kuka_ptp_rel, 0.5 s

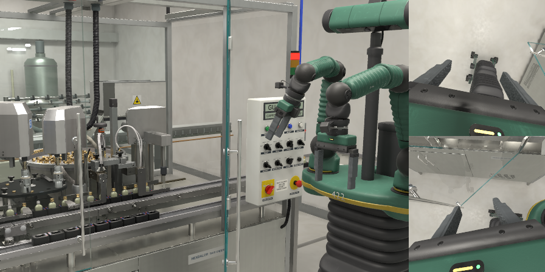R joints -6 -12 14 109 -23 84 93, 359 -190 1431, 15 -42 -90, -94 -34 0, 71. L joints -5 14 -4 91 1 76 0, 477 190 1348, 0 0 -100, 0 -100 0, 110. Torso joints 857. Base. Camera 1597 1060 1693, -58 -80 -15, -81 59 0

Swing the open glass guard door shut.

R: PTP_REL {A1 -0.09, A2 -0.04, A3 0.16, A4 -0.01, A5 0.00, A6 0.14, A7 0.21}
L: PTP_REL {A1 0.12, A2 -0.13, A3 -0.05, A4 0.17, A5 0.05, A6 -0.06, A7 -0.19}
SET_base({forward 5.4, left -76.5, turn_left 16.83})
